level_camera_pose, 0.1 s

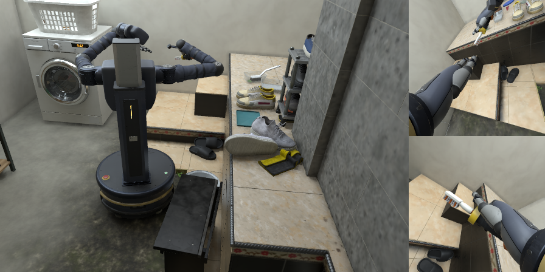R -79 729 2212, 15 97 21, 27 -25 93, 0, tips 65 96 78, 21 44 89, 5 39 83, -11 37 78, -29 43 69. L -443 708 2187, 18 98 -7, -88 14 -45, 30, tips 55 -104 75, 27 -143 97, 4 -153 102, -18 -145 98, -40 -123 85. Base. Camera 1564, 3 53 85, 100 -6 0
R480682803515597521527475593000t500500500i500500500m500500500r500500500l500500500 L389677797518598493412514455030t500500500i500500500m500500500r500500500l500500500 B500500500

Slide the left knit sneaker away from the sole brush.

R494682798525594523532470590000t499499502i500498494m500500494r500500495l500500498 Lt501500500m500501501
